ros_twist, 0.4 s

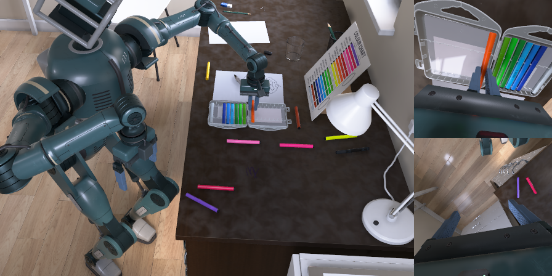R 400 -221 1064, -1 -1 -100, 0 100 -1, 110. L 382 468 790, 0 0 -100, -87 -50 0, 12. Base. Camera 972 -772 1937, -39 60 -70, 83 55 1

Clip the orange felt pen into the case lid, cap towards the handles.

right_twist: {linear: {x: 0.000, y: 0.000, z: 0.000}, angular: {x: 0.00, y: 0.00, z: 0.00}}
right_gripper: {position: 0.110}
left_twist: {linear: {x: 0.050, y: 0.028, z: -0.016}, angular: {x: 0.00, y: 0.00, z: 0.00}}
left_gripper: {position: 0.007}
cmd_vel: {linear: {x: 0.000, y: 0.000}, angular: {z: 0.000}}
